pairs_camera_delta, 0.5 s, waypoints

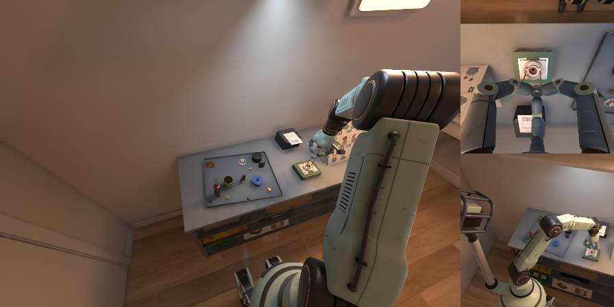R 418 9 758, 0 67 74, -97 -17 15, 16, tips 0 -17 132, 14 7 132, -14 7 132. Base. Camera 1516, 0 -67 -74

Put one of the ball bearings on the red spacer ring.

position x=+9 y=+45 z=+56 rotation rx=+0.3 ry=+0.3 rz=-0.3 grip=-15 thumb thumb_x=+0 thumb_y=+8 thumb_z=-5 index index_x=-10 index_y=-7 index_z=-8 middle middle_x=+10 middle_y=-7 middle_z=-8 | base forward=+0 left=+0 turn_left=+0.0
